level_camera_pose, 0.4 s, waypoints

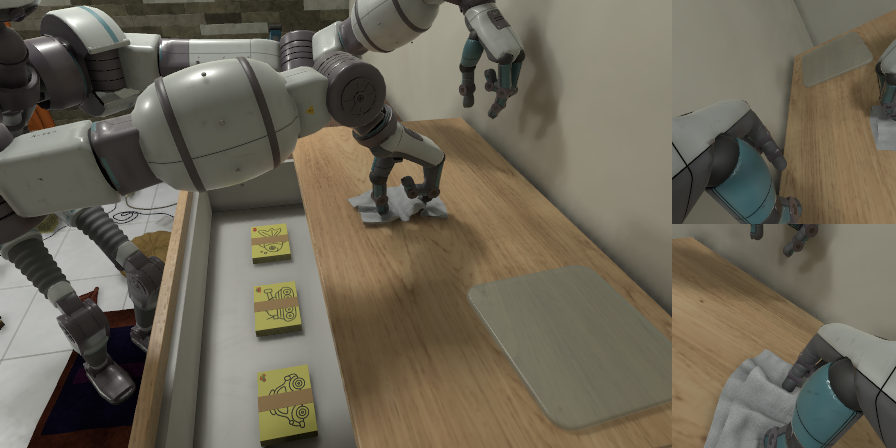R 122 405 577, 0 100 5, 97 -1 23, 31, tips 21 21 154, 22 91 155, 9 54 93. L 285 297 757, 1 100 0, -58 0 82, 22, tips 21 -28 153, 22 -88 155, 9 -54 93. Camera 1377, 1 62 79, 100 -1 0
R531601394500600505597499523031t500500500i500500500m500500500 L571574439501600500442500582022t500500500i500500500m500500500

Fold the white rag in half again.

R531602394500600505597499523033t500499499i500501500
